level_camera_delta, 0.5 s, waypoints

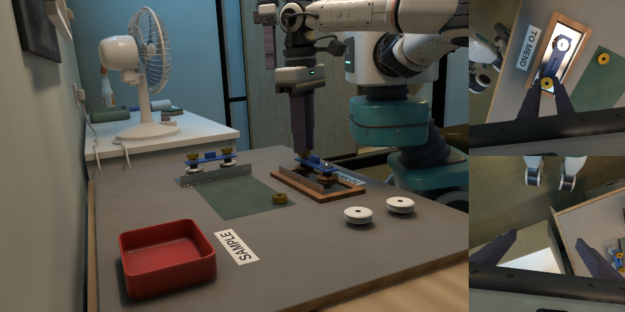R 112 20 1179, 0 100 0, -16 0 -99, 128. L 134 186 786, 0 100 0, -61 0 -79, 25. Base. Camera 273, -2 24 97, 100 8 0

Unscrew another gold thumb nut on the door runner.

R500500500 L499500499500379500475
